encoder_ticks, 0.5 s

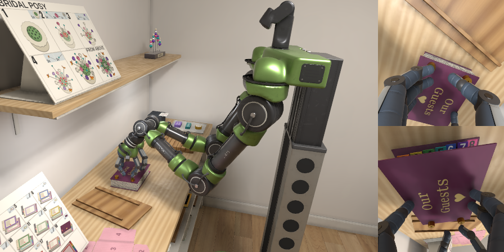R joints -10 20 93 11 -71 -159, 634 -46 64, -3 41 -91, -100 2 4, 92, tips 0 -55 146, 12 55 146, -12 53 147. L joints -22 23 96 -24 -86 -147, 611 57 84, 0 0 -100, 96 29 0, 23, tips 0 20 145, 12 -20 147, -12 -19 147. Torso joints 564. Base. Camera 155 1094 760, 17 -92 -36, -98 -20 6
1936,2280,3110,2179,1235,239,92,0,-55,146,12,55,146,-12,53,147,1800,2308,3144,1776,1067,377,23,0,20,145,12,-20,147,-12,-19,147,564,0,0,2048

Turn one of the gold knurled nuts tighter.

1936,2280,3102,2178,1237,239,91,0,-54,146,12,54,146,-12,53,147,1795,2383,3023,1666,1004,581,23,0,20,146,12,-20,147,-12,-19,146,563,0,0,2048
